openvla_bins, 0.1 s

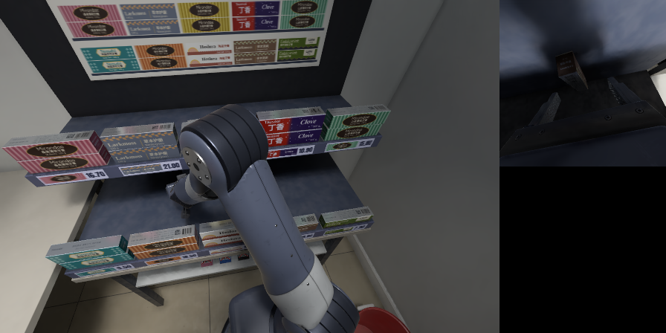R -249 64 779, -32 -5 95, -91 29 -29, 94. Base. Head -10 46. Camera 694, 0 -70 -72

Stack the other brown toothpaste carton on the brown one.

125 130 139 128 128 128 218 128 128 128 128 128
